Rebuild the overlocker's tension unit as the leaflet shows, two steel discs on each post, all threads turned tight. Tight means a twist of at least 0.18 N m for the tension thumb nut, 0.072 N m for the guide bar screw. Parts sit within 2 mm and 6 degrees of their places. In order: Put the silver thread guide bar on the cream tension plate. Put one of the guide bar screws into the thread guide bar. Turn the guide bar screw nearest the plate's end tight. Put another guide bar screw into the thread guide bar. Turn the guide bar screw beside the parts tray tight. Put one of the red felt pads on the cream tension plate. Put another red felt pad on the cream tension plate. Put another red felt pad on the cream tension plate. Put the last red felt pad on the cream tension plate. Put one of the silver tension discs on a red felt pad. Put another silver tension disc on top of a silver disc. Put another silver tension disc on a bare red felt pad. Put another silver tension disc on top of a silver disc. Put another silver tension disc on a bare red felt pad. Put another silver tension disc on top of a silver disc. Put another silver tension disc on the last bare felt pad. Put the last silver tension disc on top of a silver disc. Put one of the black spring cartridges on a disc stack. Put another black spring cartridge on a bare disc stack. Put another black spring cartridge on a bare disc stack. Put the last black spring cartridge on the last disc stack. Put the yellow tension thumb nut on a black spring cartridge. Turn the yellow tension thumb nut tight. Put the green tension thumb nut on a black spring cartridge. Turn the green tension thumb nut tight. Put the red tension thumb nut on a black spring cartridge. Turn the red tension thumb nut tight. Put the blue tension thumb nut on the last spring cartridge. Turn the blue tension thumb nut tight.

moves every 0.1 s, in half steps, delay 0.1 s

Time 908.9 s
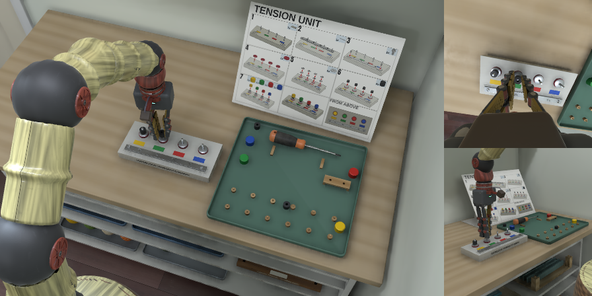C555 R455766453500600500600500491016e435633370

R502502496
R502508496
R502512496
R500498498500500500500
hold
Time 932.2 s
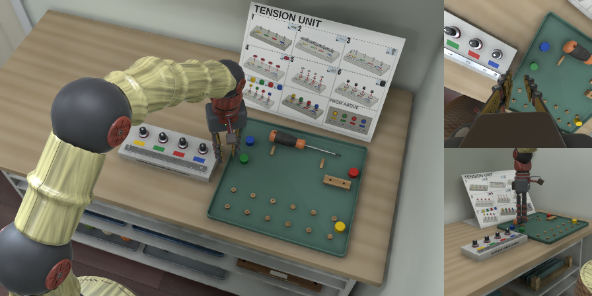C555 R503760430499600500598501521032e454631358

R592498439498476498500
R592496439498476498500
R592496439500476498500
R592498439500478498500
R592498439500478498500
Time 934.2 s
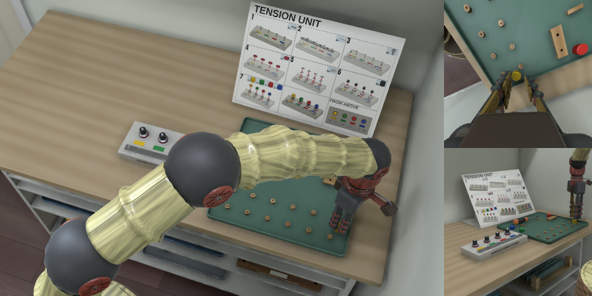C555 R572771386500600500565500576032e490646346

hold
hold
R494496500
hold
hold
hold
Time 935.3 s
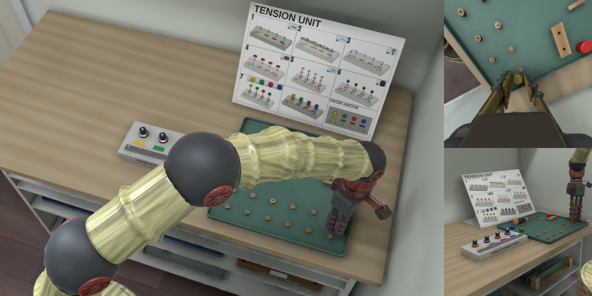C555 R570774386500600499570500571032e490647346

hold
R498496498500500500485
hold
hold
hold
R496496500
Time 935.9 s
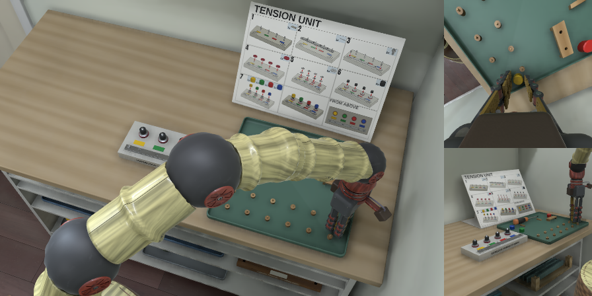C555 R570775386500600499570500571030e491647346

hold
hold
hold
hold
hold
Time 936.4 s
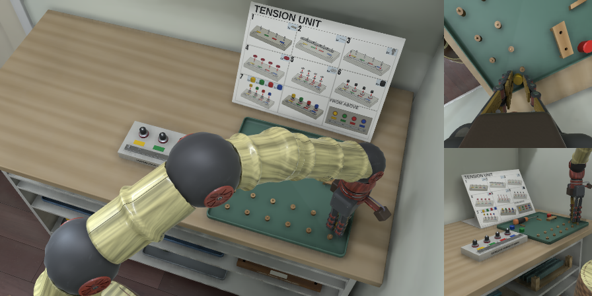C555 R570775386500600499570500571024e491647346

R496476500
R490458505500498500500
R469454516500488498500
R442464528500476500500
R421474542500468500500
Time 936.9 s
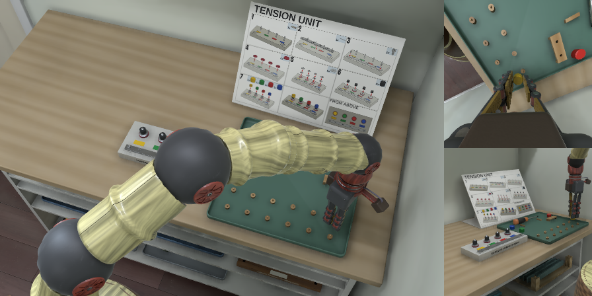C555 R566768388501600500566500575024e487643346

R411482549500462500500
R407486549500460502500
R407484549500460502500
R407486549500460502500
R407486549500460502500
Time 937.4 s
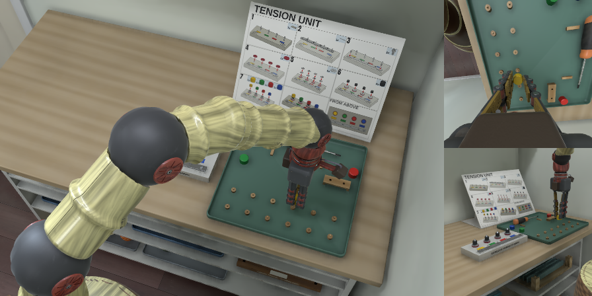C555 R542764401501600499535500594024e472635349

R407486549500460502500
R407486549502460502500
R407486549502460502500
R407486549500462502500
R409488549500462502500
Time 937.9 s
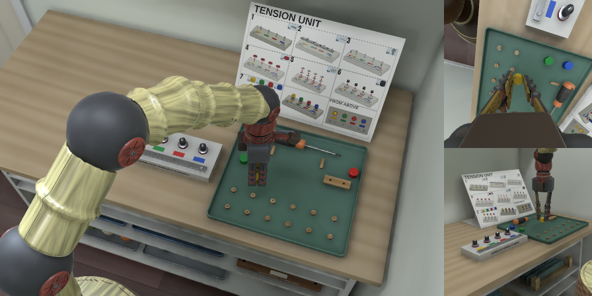C555 R516761415501600500498500600024e459630351

R409490549500460502500
R409490549502460502500
R407492547502460502500
R409494547500460502500
R409494549500460502500
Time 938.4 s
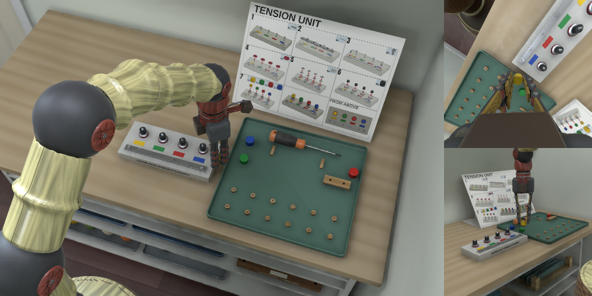C555 R491759429501600500461501592024e448628355

R409494549500460502500
R409496549502460502500
R411496549502460504500
R411496547500462504500
R413498546500462502500
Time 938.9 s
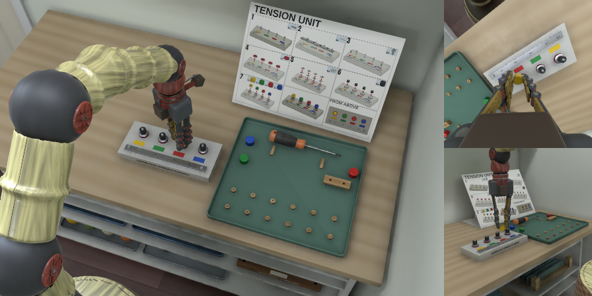C555 R466759443501600500430501571024e439628360

R417496546502464502500
R425496540502468502500
R436496535502472502500
R448498528500476502500
R459502521500482502500
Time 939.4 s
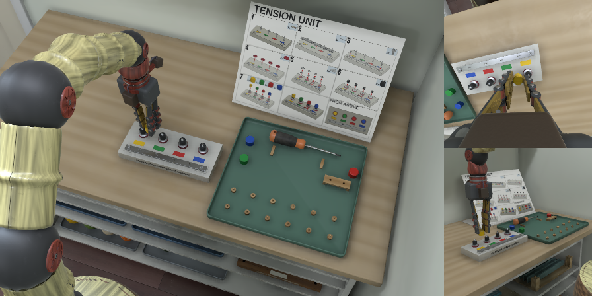C555 R447759454501600500412501548024e431630367

R473504514502490502500
R484504505
R494502500
hold
hold
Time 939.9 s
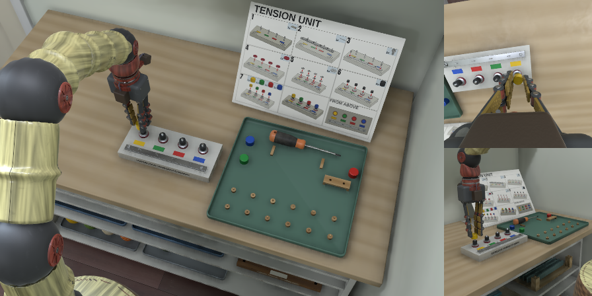C555 R440760458500600500408500540024e429632370

hold
hold
hold
R504498494
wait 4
R502498500
R502500502
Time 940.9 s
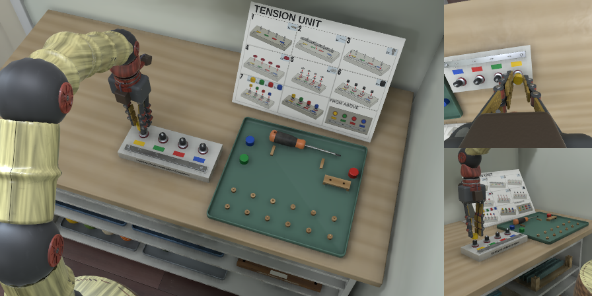C555 R440761457500600500409500540024e429632370

R502500500
R500500498
R500500496
R500502496
R502502498
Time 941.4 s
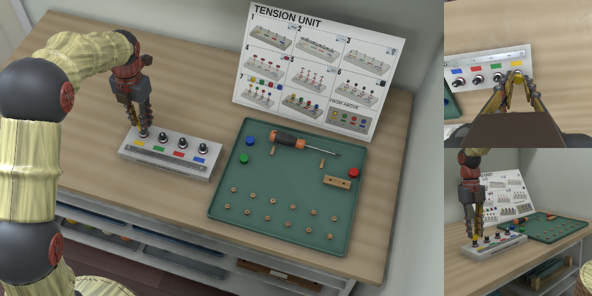C555 R441762458500600500409500540024e429633371

R502500498
hold
hold
R500498498500546500500
R500498500500592500500
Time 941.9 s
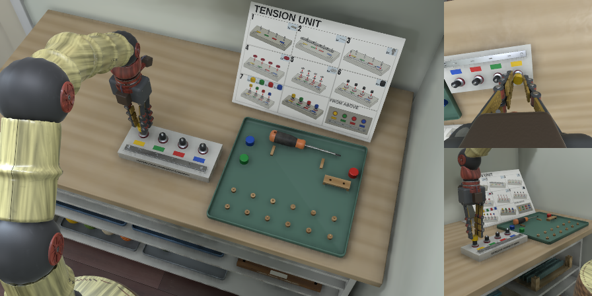C555 R441762458500600500410500544024e429633371

R500498500500608500500
R502498500500608500500
R502498500500608500500
R504498500500610500500
R504498498500610500500
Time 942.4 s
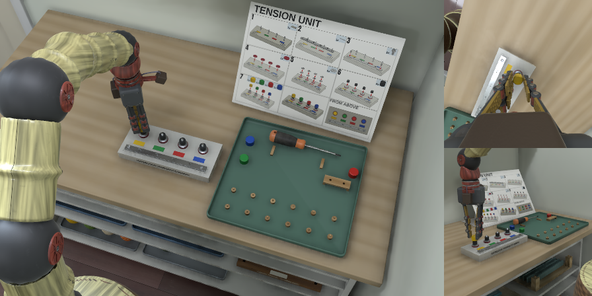C555 R440762458500600500490500599024e429633371

R504498498500610500500
R506498498498608500500
R506498496498608500500
R506498496500610500500
R506498496498610500500
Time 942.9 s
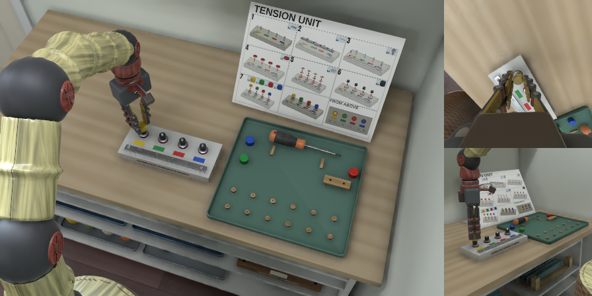C555 R440762459500600500574500568024e429633372

R506498494498608500500
R506498494498608500500
R504498494498610500500
R503498492498610500500
R503498492500610500500
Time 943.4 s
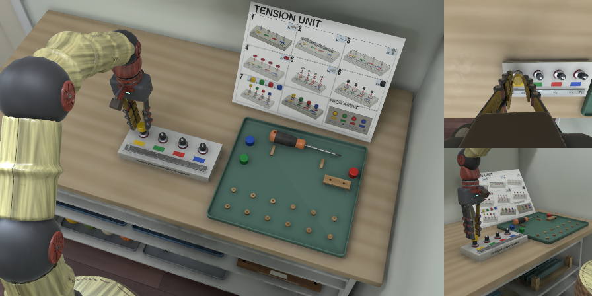C555 R441762459500600500592500462024e429633372

R503498492500608500500
R501498492498608502500
R501498492500610502500
R499498492500610500500
R499498492500608500500
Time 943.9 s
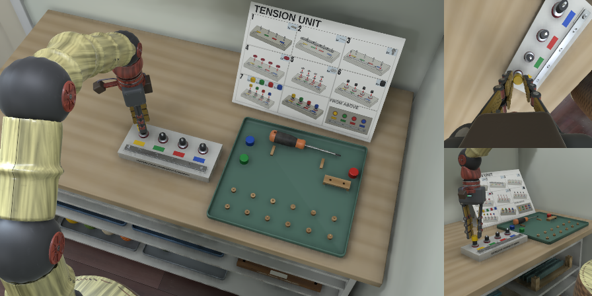C555 R441762458500600500514500401024e430633371

R499498492500608500500
R500498494498610500500
R498498494498610500500
R498498494498608500500
R498498496498608500500
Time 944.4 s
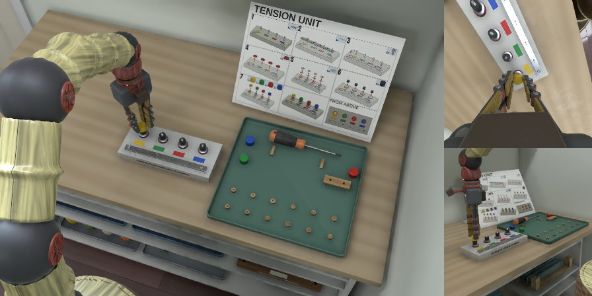C555 R441763458500600501423501437024e429633371

R498498496498602500510
R500498496500564502509
hold
hold
hold
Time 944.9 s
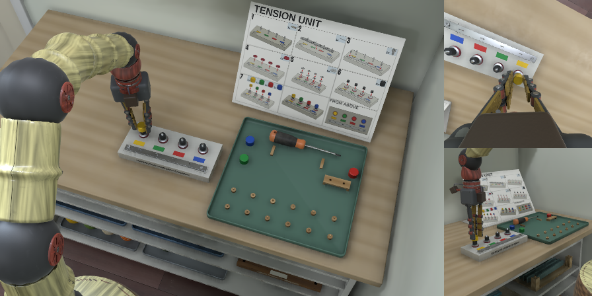C555 R441763458500600501400500491026e429633371

hold
R500496498
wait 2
R500498498500454500500
R500498498500408500500
R500500498500392500500
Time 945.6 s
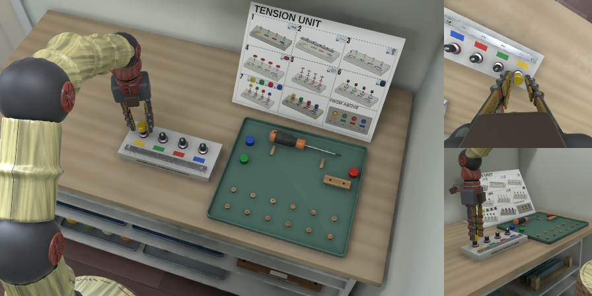C555 R441763458500600500403500477033e429633371

R500500498502390500500
R502500498502390500500
R502498498500390500500
R502498498500390500500
R502498498502390500500
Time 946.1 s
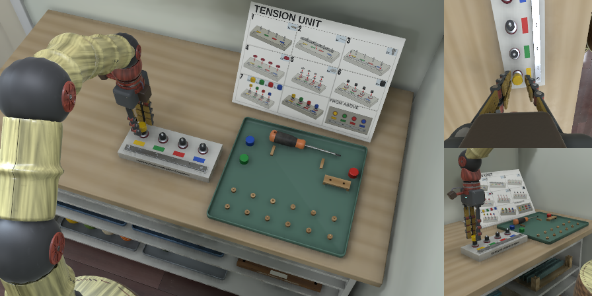C555 R441764458500600500470500405033e429634372

R502496498502390500500
R500494498500390500500
R500496498500390500500
R502498498500390500500
R502496498500390500500
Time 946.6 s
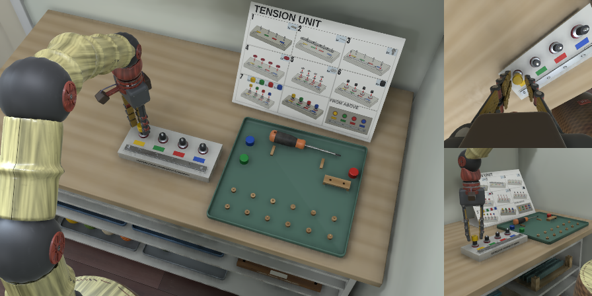C555 R441764458500600500568500426033e429634372

R502496500502390500500
R500496498502390500500
R500496498500390500500
R500496498500390500500
R500498498502392500500
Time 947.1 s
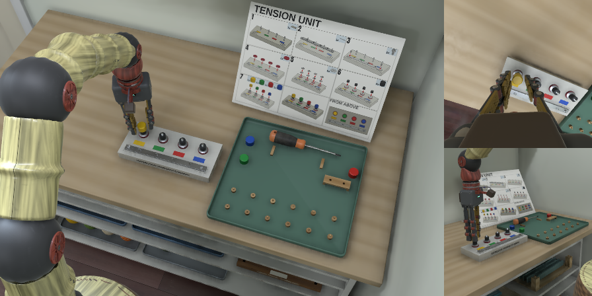C555 R441764458500600500599500511033e430634372

R500498498502392500500
R500496498500390500500
R500496498500390500500
R500496498502390500500
R500496498502390500500
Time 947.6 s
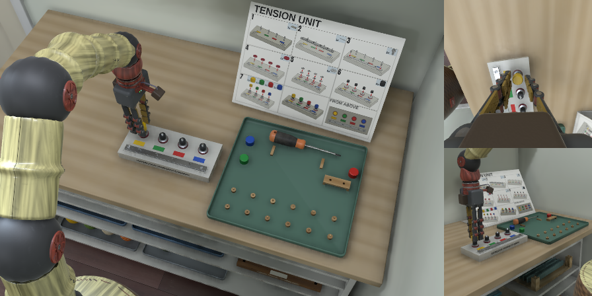C555 R441764459500600499531500595033e429634373

R500496496500390500500
R498496496500390500500
R498496498502390500500
R500496498502390500500
R502496496500398500483
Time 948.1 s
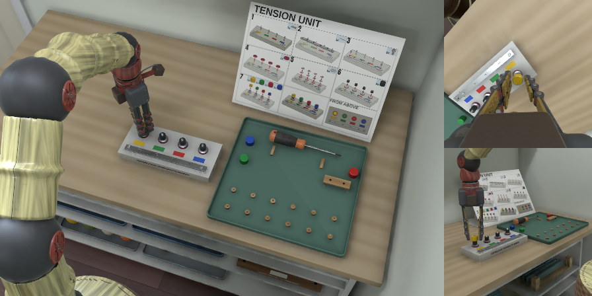C555 R441764459500600500434500575033e429634372

R500496496500440500500
R500496498500490500500
R500496498500546500500
R502496498500588500500
R502498498500606500500
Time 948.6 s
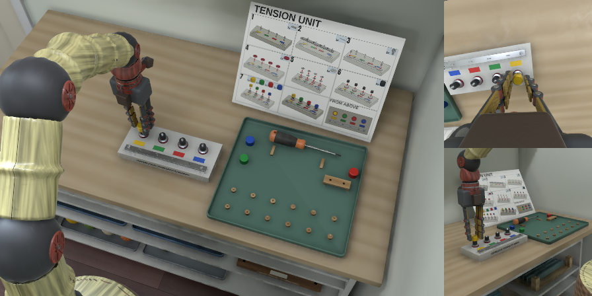C555 R441764458501600500413501550028e429634372

R500496498500610500500
R502496498500610500500
R502496498500610500500
R502496498500610500500
R502496498500610500500
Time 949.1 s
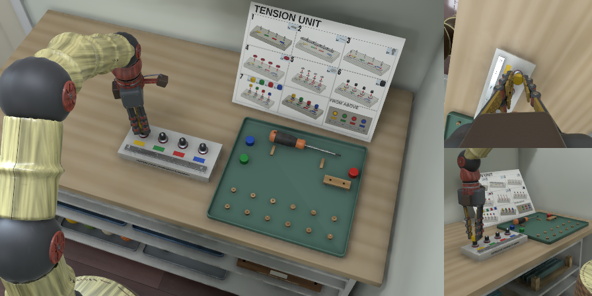C555 R441764458500600500497500600024e429634372

R502496498500610500500
R502498498500610500500
R502498498500610500500
R502498498498610500500
R502498498498610500500
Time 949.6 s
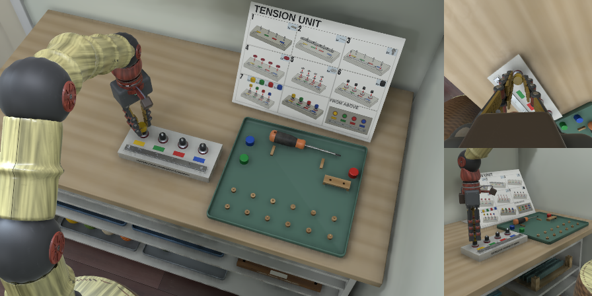C555 R441764458500600500585500553024e429634372

R502498496500610500500
R502498496500610500500
R502498496500608500500
R502498496500608500500
R502498496500610500500
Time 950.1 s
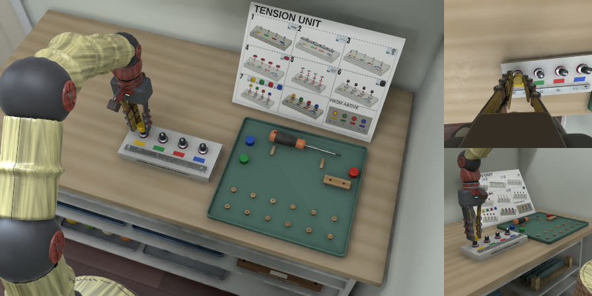C555 R441764458500600500589500454024e429634372

R502498496500610500500
R502498496500610500504
R502498496500610500500
R500498496500610500500
R500498496500610500500
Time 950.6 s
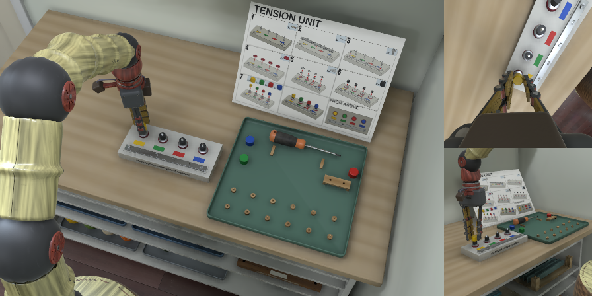C555 R441764458500600500505500400024e429634372

R500498496500610500500
R500498496498610500500
R500498496498610500500
R500498496500610500500
R500498498500602500510
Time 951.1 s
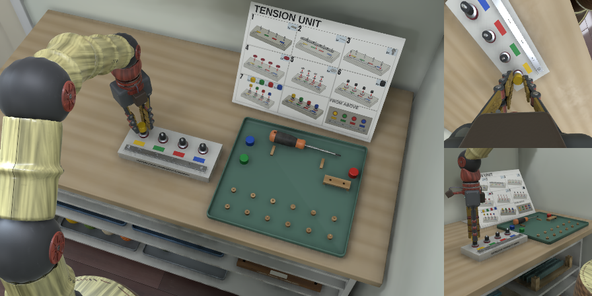C555 R441764458500600500416501445024e429634372

R500498498498562502509
R500496498500520500500
hold
R500496496500500500500
hold
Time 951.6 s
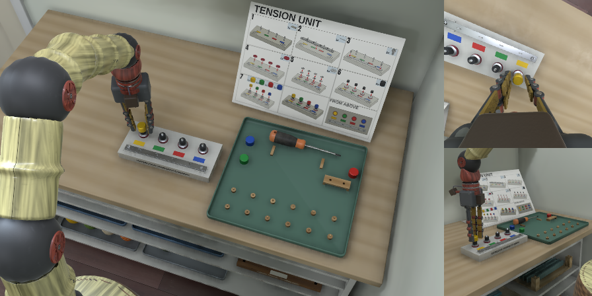C555 R441764458501600500400501491034e429634372

hold
hold
hold
R500496498502454500500
R500496498502406500500
R502496496500390500500
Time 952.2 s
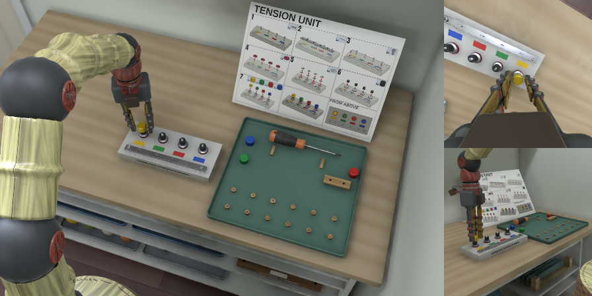C555 R441764458500600500403500477033e429634372

R502496496500390500500
R502496496500390500500
R502494496500390500500
R502494496500390500500
R500496498502390502500
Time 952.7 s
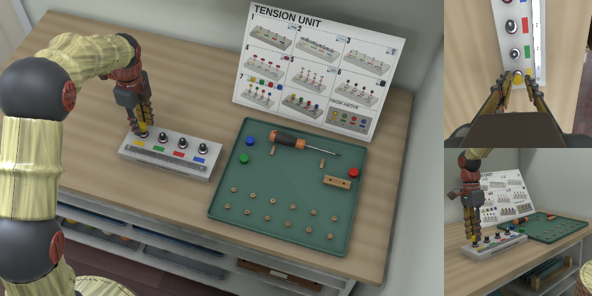C555 R441764458500600500470500404033e429634372

R500498498500390502500
R502496498500390500500
R502496498502390500500
R502496498502390500500
R502496498500390500500
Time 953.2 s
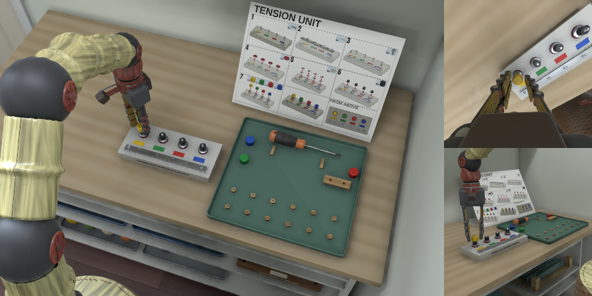C555 R441764458500600500568500426033e430634372

R500496498500390500500
R500498500502390500500
R500498498502390500500
R500496498500390500500
R500496498500390500500
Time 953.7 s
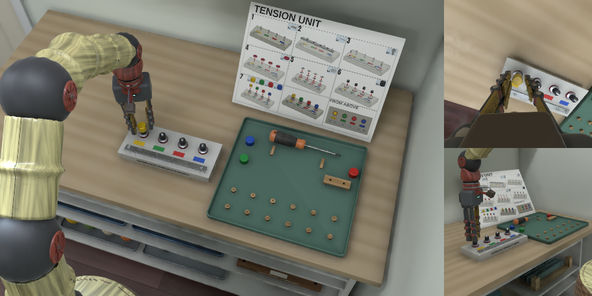C555 R441764458500600500598500521033e430634372

R500496498502390500500
R500496498502390500500
R500496498502390500500
R500496498500390500500
R500496498500390500500
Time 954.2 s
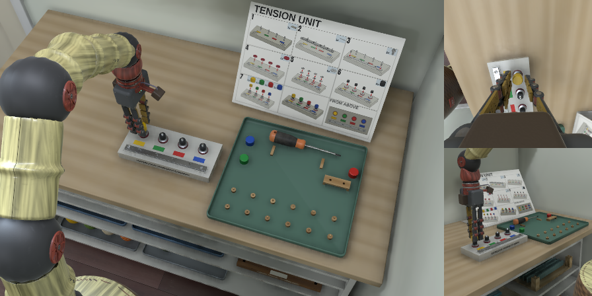C555 R441764459500600500531500595033e429634372

R500496498502390500500
R500496496502390500500
R500496496500390500500
R500496496500390500500
R500498498502398500484
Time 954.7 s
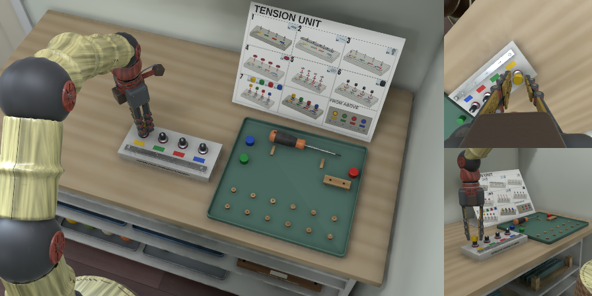C555 R441764458500600500433501574033e429634372

R500496496502440500500
R500496496500490500500
R500496498500546500500
R500496498500588500500
R502496498500606500500
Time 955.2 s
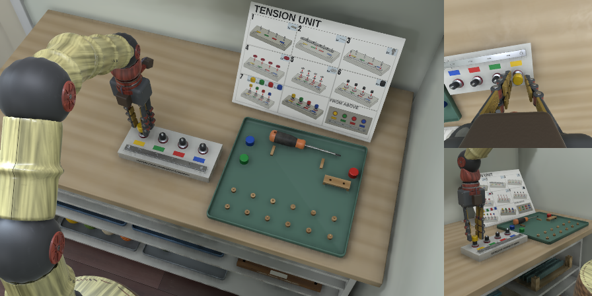C555 R441764458501600500413500549030e429634372

R502496498500610502500
R502496498500610502500
R502496498500610500500
R502496498500610500500
R502496498500610500500
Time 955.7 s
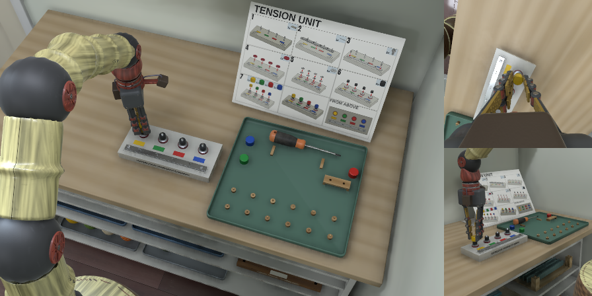C555 R441764458500600500486500599024e429634372

R502496498498610500500
R502496498498610500500
R502496498500610500500
R502496498500610500500
R502496498500610500500
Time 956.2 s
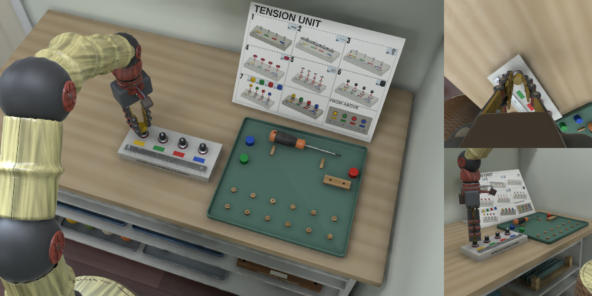C555 R441764458500600500585500553024e429634372

R502496498500608500500
R502496496500608500500
R502496496500610500500
R502496496500610500500
R502496496498610500500
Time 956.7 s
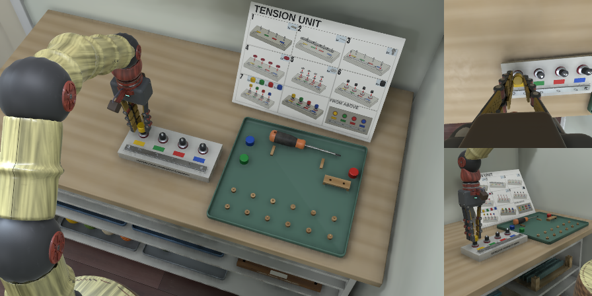C555 R441764458500600500589500454024e429634372

R502496496498610500500
R502496496500610500500
R502496496500610500500
R500496496500610500500
R500496496498610500500
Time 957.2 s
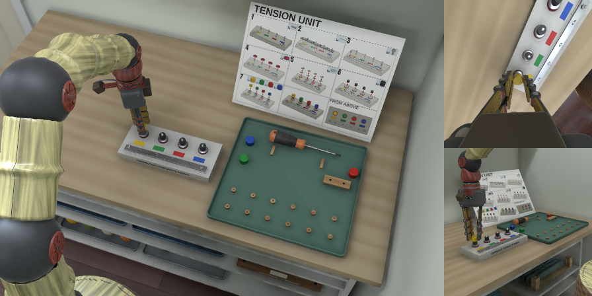C555 R441764458500600500505500400024e430634372

R500496496498610500500
R500496496498608500500
R500496496498608500500
R500496496498610500500
R500496498498604502510
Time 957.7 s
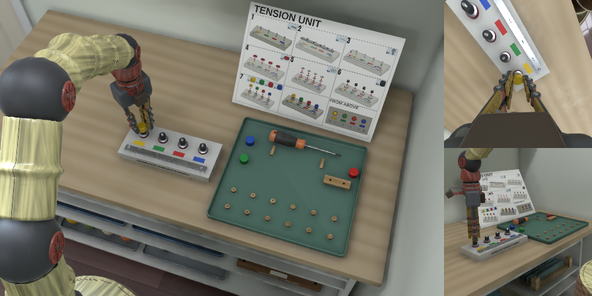C555 R441764458500600501423501436024e429634372

R500496496498564502509
hold
hold
R500496498500500500500
hold
